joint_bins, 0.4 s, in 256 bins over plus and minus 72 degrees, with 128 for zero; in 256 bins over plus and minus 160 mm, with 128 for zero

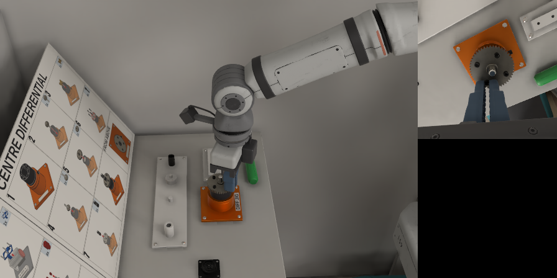R joints 2 17 99 0 63 18, 562 -20 79, 1 0 -100, -34 -94 0, 5. Torso joints 250. Base. Camera 595 675 794, 1 -76 -65, -100 0 -2

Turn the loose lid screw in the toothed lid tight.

129 128 128 129 129 71 46 128 128 128 128
